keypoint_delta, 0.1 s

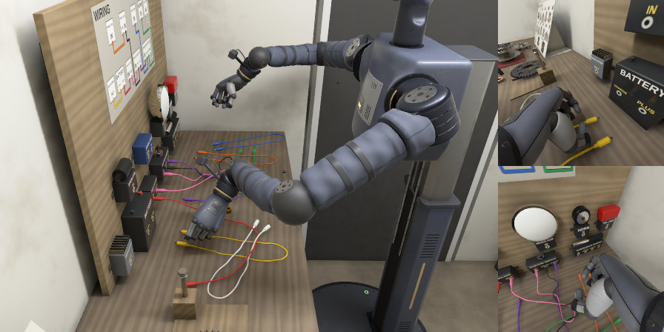R -96 546 1321, -25 84 -47, -71 17 68, 10, tips 18 29 107, 18 65 108, 6 43 75, -10 40 66, -21 39 60. L -158 735 874, -50 86 13, 25 0 97, 10, tips 18 -29 107, 18 -65 108, 7 -43 74, -10 -40 66, -21 -39 60. Base. Camera 781, 1 51 86, 100 -1 0

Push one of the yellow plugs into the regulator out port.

R500500500503500497496501503t500500500i500500500m500500499r500500500l500500500 L484520498499500501499500501t500501500i500499500m500500500r500500500l500500500 B500500500
